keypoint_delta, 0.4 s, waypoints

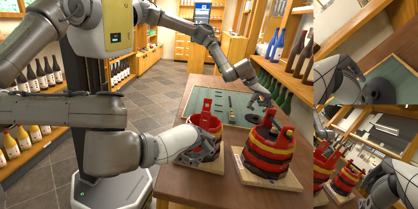R 116 298 346, 62 75 23, 70 -66 27, 21, tips 16 32 134, 26 69 136, 7 69 136, -11 43 71. L 530 407 825, 1 100 0, -95 1 30, 20, tips 16 -25 122, 17 -76 123, 6 -47 80, -11 -43 71. Base. Camera 1267, 2 43 90, 100 -4 0

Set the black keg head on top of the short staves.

R500500500497503499503497501t500500500i500500500r500500500 L501540502494500500503500497t500500500i500499500m500500500r500500500 B500500500
